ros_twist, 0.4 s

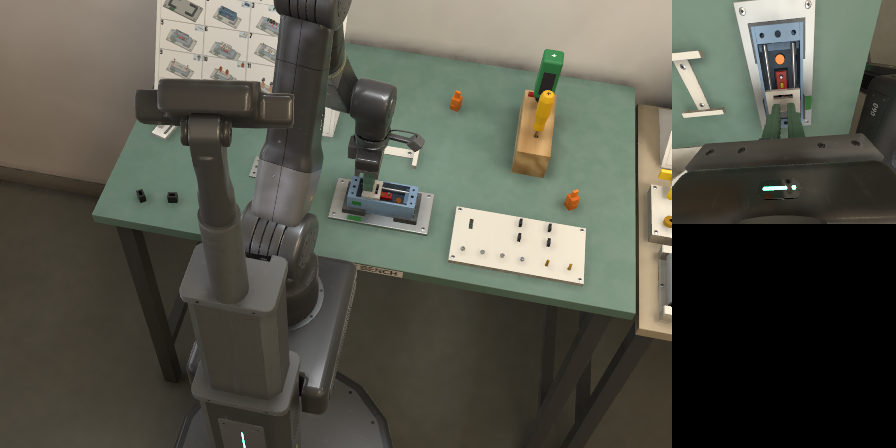R 353 -116 73, -4 -1 -100, -100 0 4, 9. Base. Camera -758 -253 1432, 59 11 -80, 20 -98 2

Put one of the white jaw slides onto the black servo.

twist: {linear: {x: -0.001, y: -0.002, z: -0.011}, angular: {x: 0.01, y: -0.08, z: 0.00}}
gripper: {position: 0.000}
cmd_vel: {linear: {x: 0.000, y: 0.000}, angular: {z: 0.000}}
